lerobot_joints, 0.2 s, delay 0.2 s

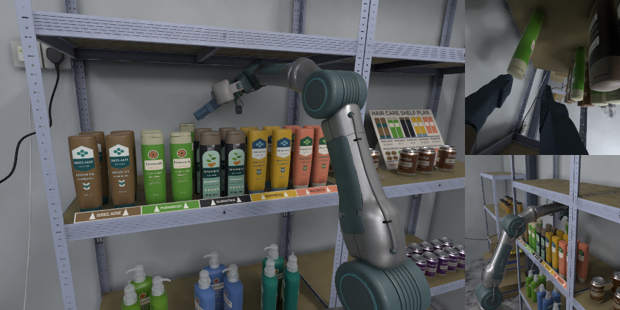R joints -6 19 66 52 75 -73, 624 257 1267, 21 79 -58, -96 26 0, 53. Torso joints 43. Base. Camera -299 404 1333, 93 -28 -22, -28 -96 1
{"j1.pos": -6.4, "j2.pos": 19.1, "j3.pos": 65.9, "j4.pos": 51.8, "j5.pos": 75.4, "j6.pos": -73.0, "grip.pos": 58, "t1.pos": 43.5, "forward.pos": 0.0, "left.pos": 0.0, "turn_left.pos": 0.0}

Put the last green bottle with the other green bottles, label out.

{"j1.pos": -5.9, "j2.pos": 23.9, "j3.pos": 58.5, "j4.pos": 50.3, "j5.pos": 74.4, "j6.pos": -68.8, "grip.pos": 58, "t1.pos": 43.5, "forward.pos": 0.0, "left.pos": 0.0, "turn_left.pos": 0.0}
